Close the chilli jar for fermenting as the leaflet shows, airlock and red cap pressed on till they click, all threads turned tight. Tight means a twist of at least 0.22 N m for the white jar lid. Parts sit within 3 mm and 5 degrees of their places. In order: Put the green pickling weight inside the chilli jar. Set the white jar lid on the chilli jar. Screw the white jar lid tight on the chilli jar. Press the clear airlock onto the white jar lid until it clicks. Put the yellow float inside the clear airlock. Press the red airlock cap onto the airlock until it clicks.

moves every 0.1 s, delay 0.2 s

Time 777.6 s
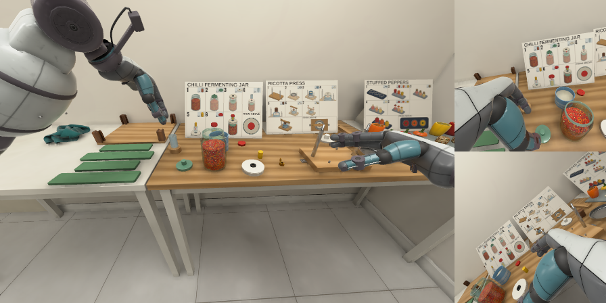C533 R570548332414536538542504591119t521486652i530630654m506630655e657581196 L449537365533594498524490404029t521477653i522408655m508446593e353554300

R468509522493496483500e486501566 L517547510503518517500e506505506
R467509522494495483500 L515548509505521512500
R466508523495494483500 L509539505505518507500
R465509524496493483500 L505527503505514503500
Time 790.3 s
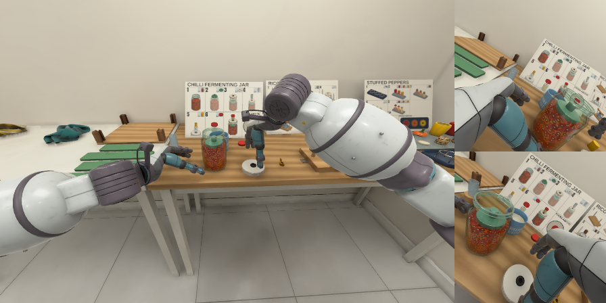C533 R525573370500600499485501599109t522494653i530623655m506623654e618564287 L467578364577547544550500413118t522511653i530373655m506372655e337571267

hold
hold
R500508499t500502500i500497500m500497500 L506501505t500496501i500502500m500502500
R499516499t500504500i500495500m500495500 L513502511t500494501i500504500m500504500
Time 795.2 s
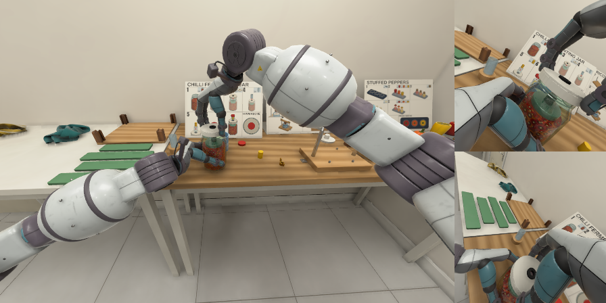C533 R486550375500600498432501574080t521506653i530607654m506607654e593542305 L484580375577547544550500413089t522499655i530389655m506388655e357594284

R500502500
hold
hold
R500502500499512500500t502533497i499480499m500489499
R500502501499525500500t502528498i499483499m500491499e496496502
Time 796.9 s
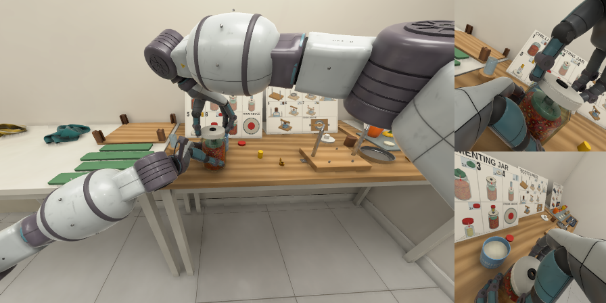C532 R486552376498600501595502532081t520505653i530607655m505607654e561503309 L484580376577547543549500413089t521498655i530389655m506388655e357594284

R501502503499545501500e448477489
R501501503500535501500e461488492
R501501503500521501500e476495496
R500501503500508501500
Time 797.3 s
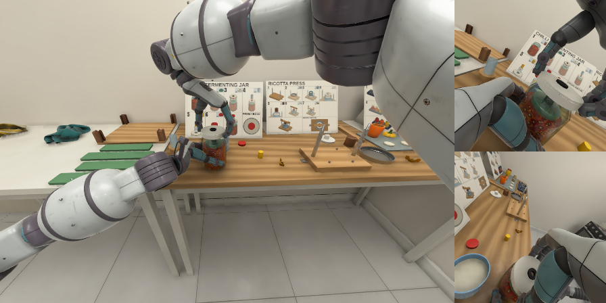C532 R486552376499600502593502463081t520506653i529607655m505607654e538486304 L484580376577547543549500413089t522498655i530389655m506388655e357594284

hold
hold
Rt503510501i500493500m500496500
R500501502501498501500t500502500i500499500m500499500
R500501502501488501500t500499500i500501500m500501500e513500502
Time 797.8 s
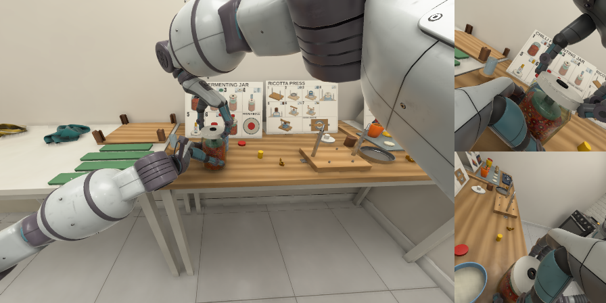C532 R486552376499600501587501452081t520506653i530607655m505608655e531485302 L484580376577547543549499413089t522498656i530389655m506388655e357594284

R500501502500476501500e527507506
R500502501500462501500t500499500i500501500e542513509
R499502500501452501500t500498500m501500500e553517509
R498500499501448501500t500495500i500504500m500504500e555513504
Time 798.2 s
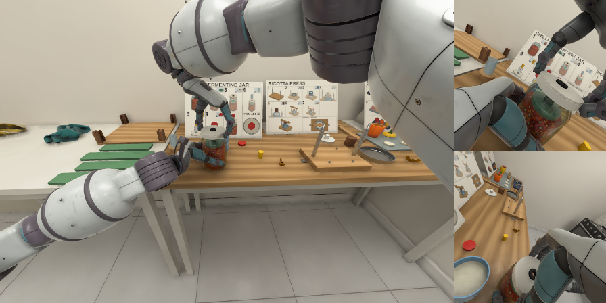C532 R486552377499600501595502468084t520505653i529609655m505610655e537486303 L484580375577547544550500413089t522498655i530389655m506388655e357594284

R499499499501447501500t500492500i500507500m501509500
R499499498501447501500t501495500i500507500
R499499498501447501500t501499500m501504500e557508493
R500500498501447501500
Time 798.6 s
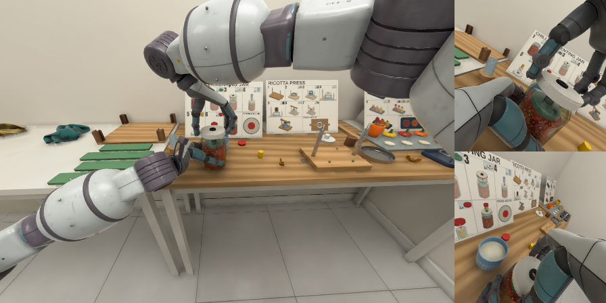C533 R485552377498600499591502541094t520499653i529613655m505614655e558490305 L484580375577547544550500413089t522498655i530389655m506388655e357594284

R501501498501447501500
R501500498501448502500
R501499498500449502500
R501500499500452502500
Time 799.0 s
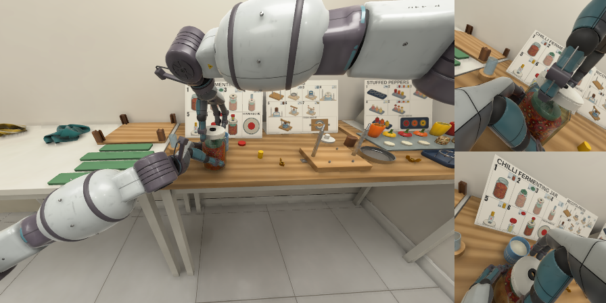C533 R485552376500600498534502594099t521498653i529617655m506618655e581494301 L484580375577547544550500413089t522498655i530389655m506388655e357594283

R501500499500456502500
R501500500500460502500
R501499500500465502500
R501500500500475502500e508518502
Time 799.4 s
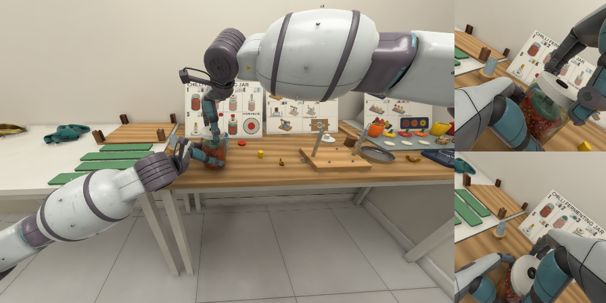C533 R485552375501600498464502593099t521498653i529617655m506618655e597505298 L484580375577547544550500413089t522498655i530389655m506388655e357594284

R501500500500488501500
hold
hold
hold
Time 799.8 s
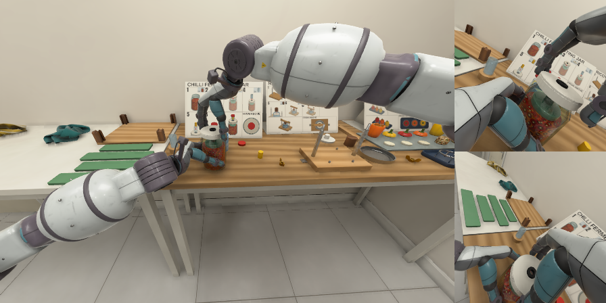C533 R486552375500600499432501573099t521498653i529617655m506618655e601513299 L484580375577547544550500413089t521498655i530389655m506388655e357594283

Rt500503500i500497500m500497500
Rt500505500i500495500m500495500
hold
Rt500504500i500495500m500495500
Rt500504500i501495500m500495500
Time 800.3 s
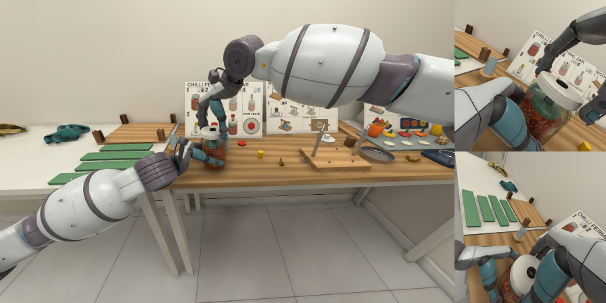C533 R486552375500600498432501573092t521502653i529614655m506614655e601513299 L484580375577547544550500413089t521498655i530389655m506388655e357594284

Rt500504500i501495500m500495500
Rt500499500i501500500m500495500
Rm500495500
Rt500504500i500497500m500499500
R500500500500502500500t500512500i499493500m500498499
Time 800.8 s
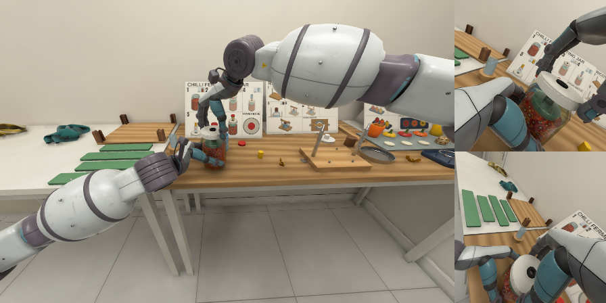C533 R486552375500600498432501573086t521503653i530610655m506608655e601513299 L484580375577547544550500413089t522498655i530389655m506388655e357594284

R500500500500512500500t501517500i499489500m500497499
R500500500500524500500t501517500m500495499 Lt502471501i499525499
R499500501500534500500t501517500i500489500m500494500e489483501
R499500501500541500500
R499500501500545500500 L500501500500500500500
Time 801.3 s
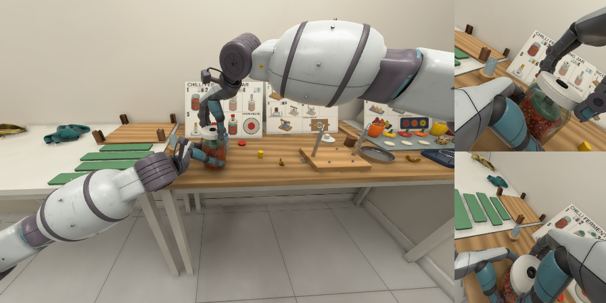C533 R486552375499600498447501585082t521506653i530608654m506608654e600509298 L484580375577547544550500413089t521498655i530389655m506388655e357594284

R499500502500548499500
R499500502499551499500
R499500503499552498500
R499500502499552498500
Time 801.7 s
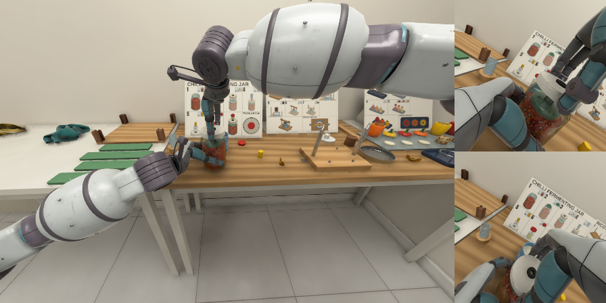C532 R485552376497600498510502599082t520505653i530608654m506607654e590500300 L484580375577547544549500413089t522498655i529389655m506388655e357594284

R500501502499553498500e443491511
R500501502499553498500t504517500e442493509
R500500502499553499500e445499508
R500501502499553499500e443491502
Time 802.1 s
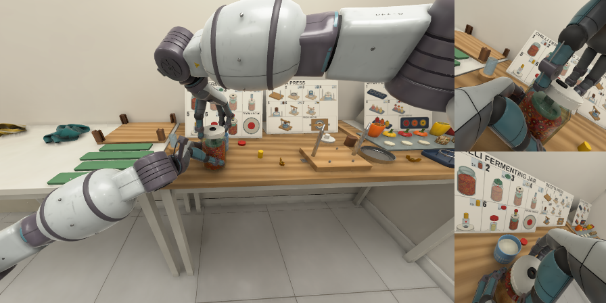C532 R486552376496600500578503563082t519505653i530607654m506607654e568495305 L484580376577547544549500413089t523498655i529389655m506389655e357594284

R501501502499553499500e440477493 Lt499471500m501513498
R500500502499548500500e444477490
R501500503499538500500e456486491
R501499503500525500500t506517500i499490500e471493494 L501500499
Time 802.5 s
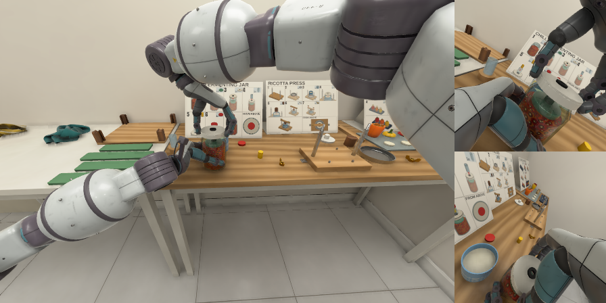C532 R486553376498600502599502489082t519506653i530607654m506608654e544489305 L484580376577547544550500413089t523498655i529389655m506389655e357594284

R501499502500511501500
hold
Lt498471501
hold
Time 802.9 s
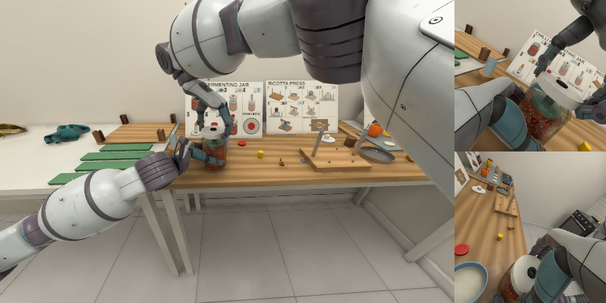C533 R486553376499600502587502451082t520506653i529608654m506608655e532486303 L484580376577547544550500413089t523498655i530389655m506389654e357594284

Rt502508500i500494500m500497500
R500499502t499500500i500499500m500499500
R500499502500493501500t500499500i500501500m500501500e505500501
R500499502500482501500e518503503 Lt497471501
R500500500500468500500t501499500i500501500m501500500e533507506
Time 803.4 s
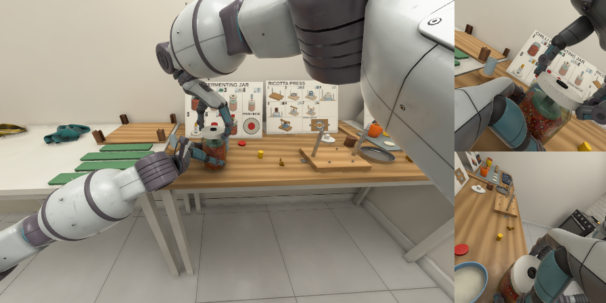C533 R486553377499600501588502452084t520505653i529609654m505609655e532486303 L484580376577547544550500413089t523498655i529389655m506389654e357594284

R499501499500456500500t500498500i500501500m501500500e547514508
R498501499500450501500t500495500i500505500m500505500e553516507
R498501499501448501500t500493500i500507500m500509500e554510501
R499500499501447501500t500496500m500506500
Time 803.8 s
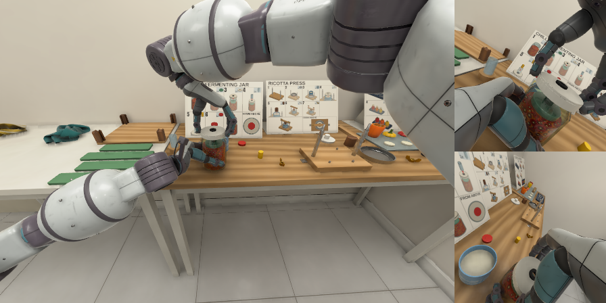C533 R486553377498600500600502503087t521503653i529610654m506611655e545489305 L484580375577547544550500413089t521499655i529390655m506389654e357594284

R499500498500446501500e555502492
R500500498500447501500
R500501498500447501500t501501500
R500501497500448501500
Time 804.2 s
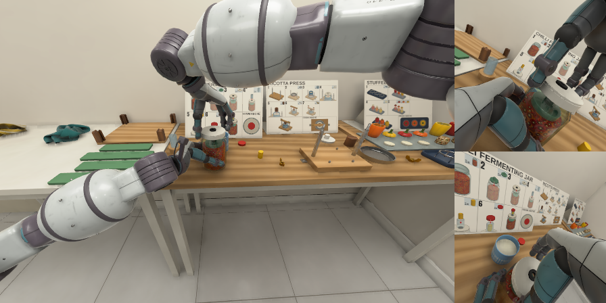C533 R485552377498600499567502574099t521498653i529617654m506618655e567491304 L484580375577547544550500413089t521499655i529390655m506389654e357594284

R501501497500449502500
R501501498500451502500
R502501499500454502500
R501501499500457502500 Lt501470501
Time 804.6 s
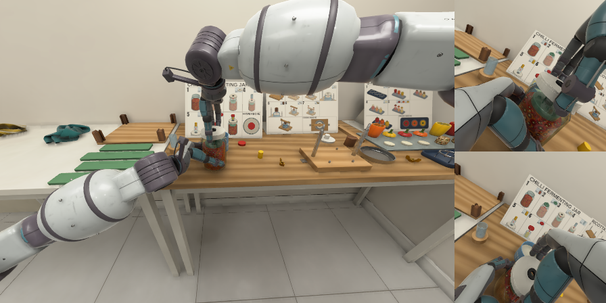C533 R485552376500600498497502600098t522499653i529617654m506618655e588497300 L484580375577547544550500413089t521499655i529390655m506389654e357594284

R501501500500463502500
R501501500499469502500
R501501500499481502500
hold
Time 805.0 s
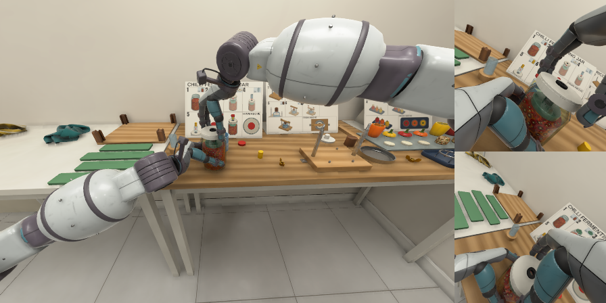C533 R486552375501600499441501580098t522499653i529617654m506618655e600509298 L484580375577547544550500413089t521499655i529390655m506389654e357594284

hold
hold
Rt500504500i501496500m500497500
Rt500506500i501494500m500495500
hold
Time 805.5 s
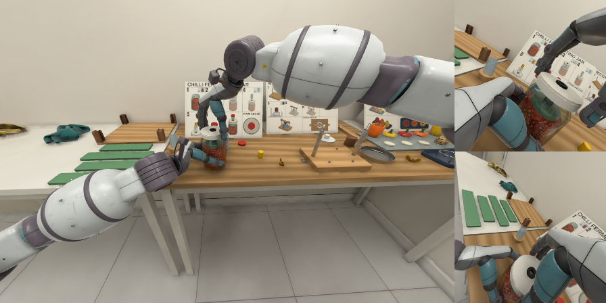C533 R486552375500600499432501573098t522499653i529617654m506618655e601514299 L484580375577547544550500413089t521499655i529390655m506389654e357594284

Rt500505500i500494500m500495500
R500500500t500505500i500494500m500495500
Rt499500500i500499500m500495500
Rm500495500
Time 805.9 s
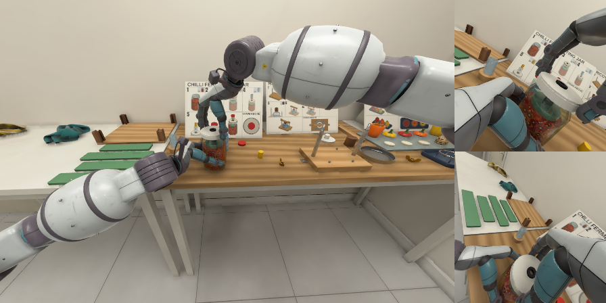C533 R486553375499600499432501573086t522505653i530610654m506612655e601514299 L484580375577547544550500413089t521499655i529390655m506389654e357594284

Rm500495499
R500500500t500504500i500497500m500500499
R500500500500502500500t500510500i500493500m500499499
R500500500500512500500t501516500i499490500m500497500
R500500500500524500500t501517500i499489500m500495500
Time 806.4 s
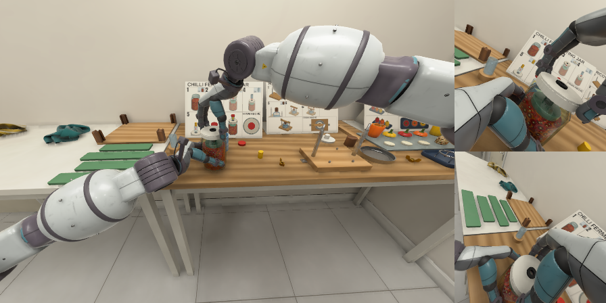C533 R486553375499600498432501574084t521504653i530609654m506608654e601514299 L484580375577547544550500413089t521499655i529390655m506389654e357594284

R499500500500534500500t501518500i499488500m500494500e488480501
R499500501500540499500
R499500501500545499500t502518500
R499500501500548499500
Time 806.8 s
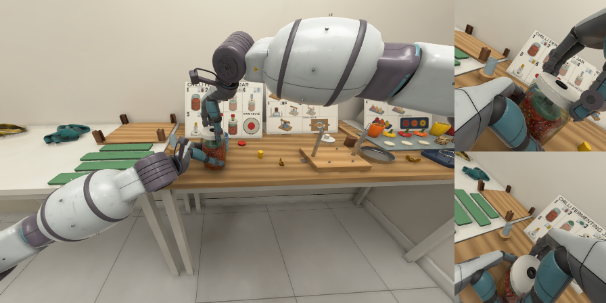C533 R485553376498600498466501594081t520506653i530608654m506607654e599508298 L484580376577547544550500413089t521499655i529390655m506389654e357594284

R499500502500551499500
R499500502499552499500
R499501502499553499500
R499501503499553498500e442492511
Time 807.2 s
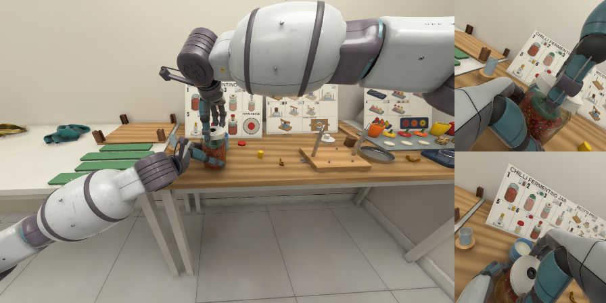C532 R485553376496600499538502592081t520505653i530607654m505606654e585498302 L484580376577547544550500413089t522499655i529389655m506389654e357594284

R499500502499553498500e441493509
R499501502499553499500t505518500e445500508
R500501502499553499500e444490501
R501501502498553499500e440478493
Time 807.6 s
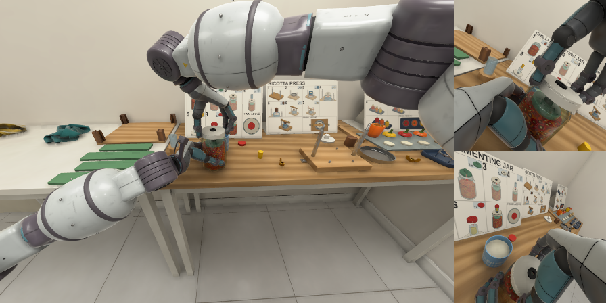C533 R486553376497600501593503537081t518506653i530608654m505607654e562495306 L484580376577547544550499413089t522499655i529389655m506389654e357594284

R500501502499547500500t507518500e445477490
R500500502500538500500e457485491
R501499503500525501500e472492494
R500499503500511501500
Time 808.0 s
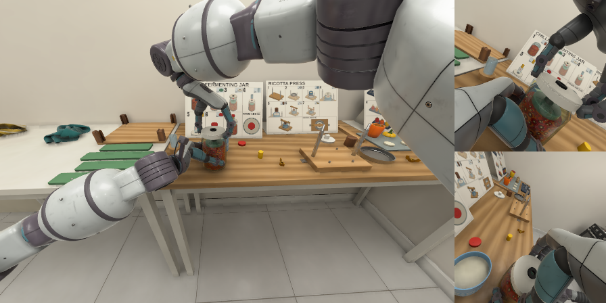C532 R486553376499600502594502466081t518506653i530608654m505607654e540488304 L484580376577547543550499413089t523499655i529389655m506389654e358594284

R500500502500503501500
hold
Rt509517500m500493500
Rt504509500i500494500m500497500
R500499502t499500500i500499500m500499500
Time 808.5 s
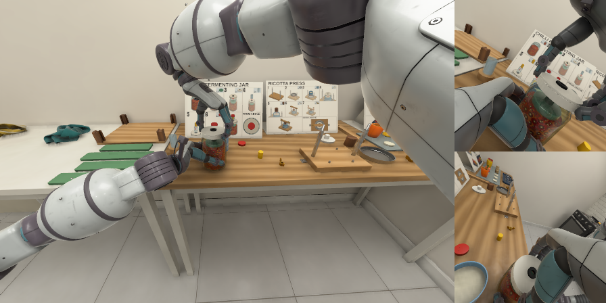C532 R486553376499600502588502452081t518507653i530608654m505608654e532486303 L484580376577547543549499413089t523499655i530389655m506389654e357594284

R500499502500494501500t500499500i500501500m500501500
R500499502500483501500e515500502
R499500501500470501500t501499500i500501500m501501500e532507506
R499502500500458501500e546516510
R499502499500451500500t500495500i500505500m500504500e553520509
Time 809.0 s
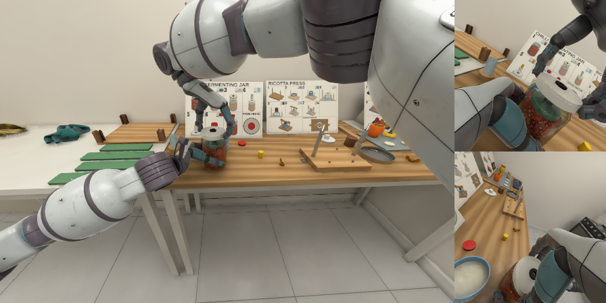C533 R486553377499600501595502468085t518505653i530610654m505611655e535485303 L484580375577547544550500413089t521499655i530389655m506389654e357594284

R499500499501450501500t501492500i500507500m500508500e553513503
R499500498501450501500t503492500m500507500
R499500498500449501500t503497500m500503500
R499500498500454500500t502501500e549509494
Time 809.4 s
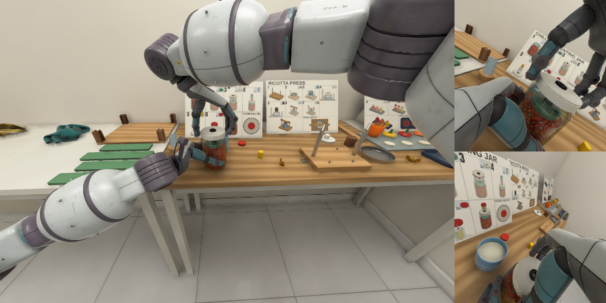C533 R485553377498600500592502538097t519499653i530616654m505616655e555491305 L484580375577547544549500413089t522499655i530389655m506389654e357594283

R500501498500463501500
R500502499500476501500
R500501499500490501500
R500501499500498501500
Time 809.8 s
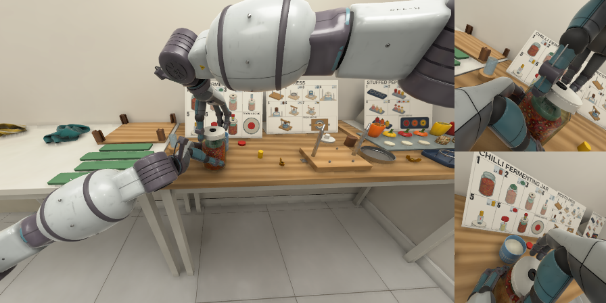C533 R485553376499600499553501585099t521498653i530617654m505618655e574493303 L484580375577547544550500413089t521499655i529389655m506389654e357594283

hold
hold
hold
Rt500503500i500497500m500499499
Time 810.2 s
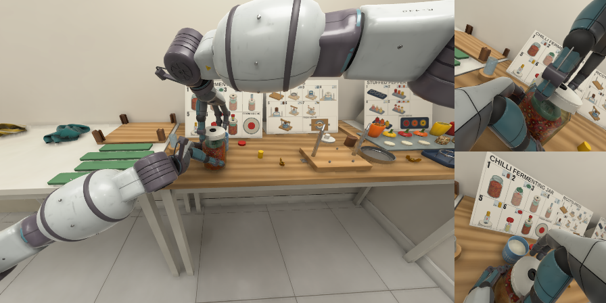C533 R485553376498600499549501587099t521498653i530617654m505618655e577494302 L484580375577547544550500413089t521499655i529389655m506389654e357594284

R500500500500499500500t500507500i500494500m500495499
Ri500494500m500495500
R500500500500500500500t500502500i500494500m500494500
R500500500i500494500m500495500
Ri500494500m500495500
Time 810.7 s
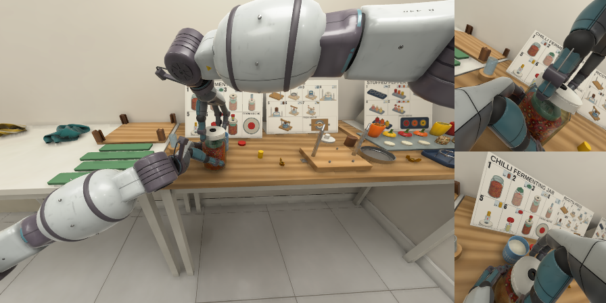C533 R485553376498600499548502588090t521502653i530612654m505614654e578494302 L484580375577547544550500413089t521499655i529389655m506389654e357594284

Ri500494500m500495500
Ri500499500m500495500
Rm500495500
R500500499500502500500t500506500i500497500m500500501
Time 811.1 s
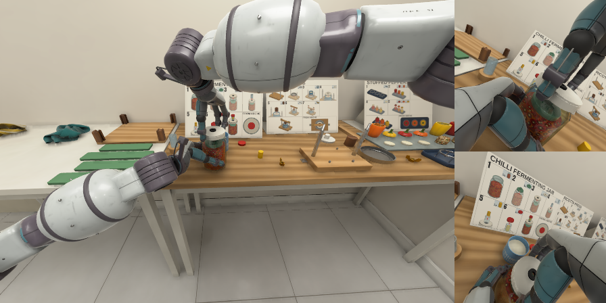C533 R485553376498600499549502587085t521502653i530606654m506607654e577494302 L484580375577547544550500413089t521499655i529389655m506389654e357594284

R500500500500512500500t500512501i500493500m500499500
R500500500500524500500t501517501i500489500m500496500 Lt501471501m500513499
R500500501500537500500t503518501i499488500m500494499
R501500502499547500500t506518501i499488500m500493499
R501500502499551500500t508517501
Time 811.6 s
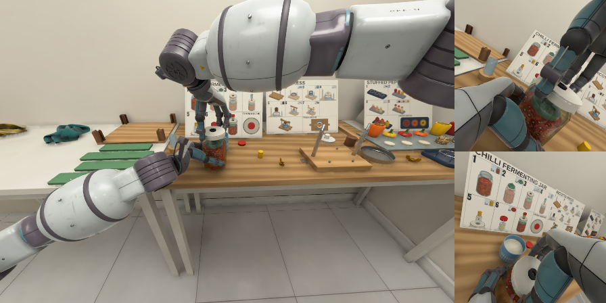C533 R485553376497600500563502578082t517504653i531606654m506607655e573494303 L484580375577547544549500413089t521499655i530389655m506389655e357594284

R501500501499552499500m500492499e447497505
R501501499499553499500t508515500i498493499m499490499e442481497 Lt505470502i499522499
R500501497499552499500e442474490 L498503501
R499500497499544499500t502510500i497498500m499489499e451481489 Lt509468502m498511499
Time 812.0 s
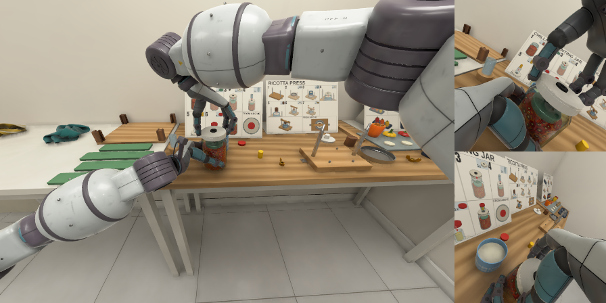C533 R486553377496600501598503518076t520507654i532599655m507609654e553494307 L485579375578546543548501412089t518500655i531392655m507389655e357594283

R499499498499533500500t499508500i498498500e463490493
R499500498499519500500
R498500499
Lt507468502i497521499
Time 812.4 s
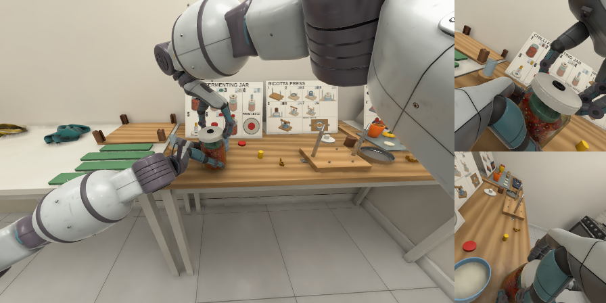C532 R487553377499600502590502457069t525513654i530597654m508607654e534486303 L484579375578546543548502412089t519501655i531392655m506390655e356593283

hold
Rt500506500i500499500m498493499
R498499498t500502500m499498500 Lt509468502
Rt500499500i500501500m500501500
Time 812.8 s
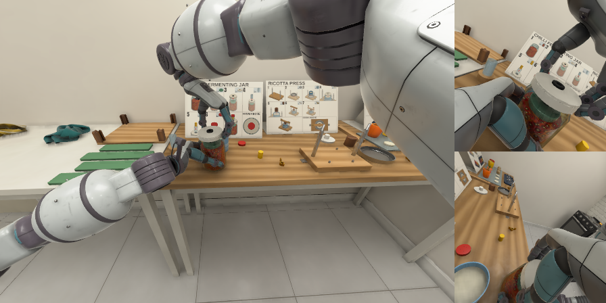C532 R487553378499600502588502453069t523512654i530597654m508607654e532486303 L484579375578546543548501412089t520501655i530392655m506390655e356593282

Re498497498
R498498498t498500500i499501500
R498493498500501501500t498500500m500501500
R499489499t497498500i499502500m500502500e496492495
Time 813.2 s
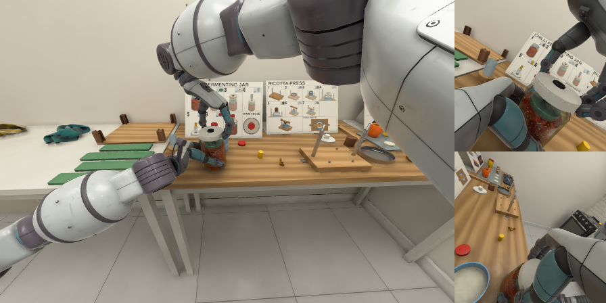C533 R487553377499600502588502452074t526510654i531599654m508609654e532486303 L484580375577546544548502413089t522501655i530391655m505390655e356594282

R499482499t496494500i499507500m499506500e490486491
R499478498t495490499i499515500m498510500e487483490
R499480499t497488499i499520499m498511500e489486491 Lt503469501i499523498
R500486500t499492500i500512500m499507500e492491494
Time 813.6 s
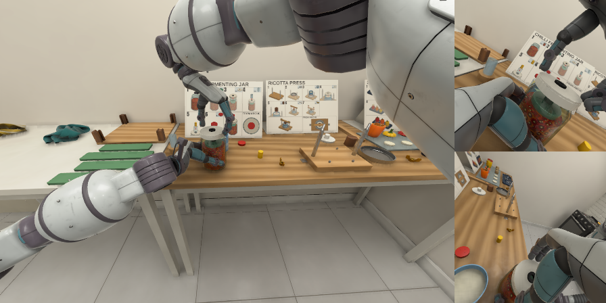C533 R486547377498600502587502451084t523505654i530605655m507613655e530482300 L484580375577547544549501413089t524500655i529391655m505390655e356594283

R500494500t500497500i500503500m500502500
Rm500499500
Rm500498500
Rt500501500m500498500
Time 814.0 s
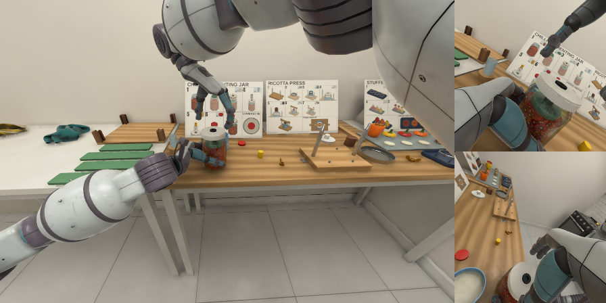C533 R486542377498600502587502451104t521496654i530620655m506621655e527478298 L484580375576547544549501413089t523500655i529390655m505390655e357594283

Ri500499500 Lt503469501m501511499
R496498501502495499500t500504500i500495500m500496500e500498500
R491495502504488498500t500507500i500492500m500493500e503496499
R487493502506482497500t500509500i500490500m500490500e509496499
R485492503507478497500t500510500i500490500m500489500e515496499
R485493503508476498500t500510500i500496500m500489500e520496501
